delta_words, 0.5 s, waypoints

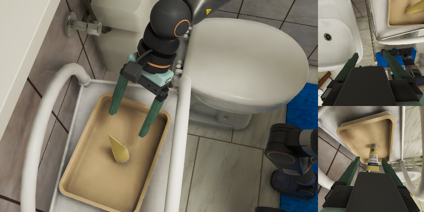R -63 637 253, -35 81 -46, 79 0 -61, 68. L -11 496 -58, 0 100 0, 28 0 96, 80. Camera 1511, 0 91 41, 100 0 0

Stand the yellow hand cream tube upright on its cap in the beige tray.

R right 7 up 21 away 15 tipaway 0 L right 0
